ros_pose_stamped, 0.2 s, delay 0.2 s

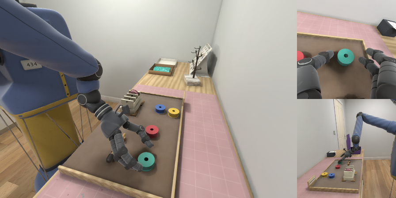R 748 -10 68, 82 9 -57, 22 -96 16, 86, tips 0 -50 177, 15 68 178, -15 49 178. Camera 934 -269 455, -48 73 -49, 83 56 3
pose: {position: {x: 0.7482, y: -0.0097, z: 0.0676}, orientation: {x: 0.876, y: 0.135, z: 0.463, w: 0.018}}
gripper: {position: 0.0863}
thumb: {thumb_x: 0.0000, thumb_y: -0.0504, thumb_z: 0.1766}
index: {index_x: 0.0152, index_y: 0.0680, index_z: 0.1785}
middle: {middle_x: -0.0152, middle_y: 0.0489, middle_z: 0.1783}

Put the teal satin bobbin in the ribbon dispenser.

pose: {position: {x: 0.7549, y: -0.0107, z: 0.0449}, orientation: {x: 0.876, y: 0.135, z: 0.462, w: 0.018}}
gripper: {position: 0.0868}
thumb: {thumb_x: 0.0000, thumb_y: -0.0507, thumb_z: 0.1763}
index: {index_x: 0.0152, index_y: 0.0683, index_z: 0.1785}
middle: {middle_x: -0.0152, middle_y: 0.0489, middle_z: 0.1782}
